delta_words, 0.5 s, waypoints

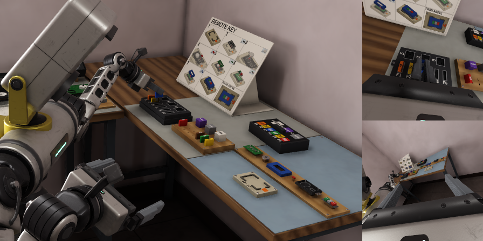R -51 504 928, 50 15 85, 77 37 -52, 110. L -28 706 2015, 72 57 40, 48 0 -88, 7. Base. Camera 792, 3 37 93, 100 -7 0

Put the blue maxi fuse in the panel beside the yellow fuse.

R right 0 L right 1 down 9 near 1 tipaway 0 close 7 B500500500
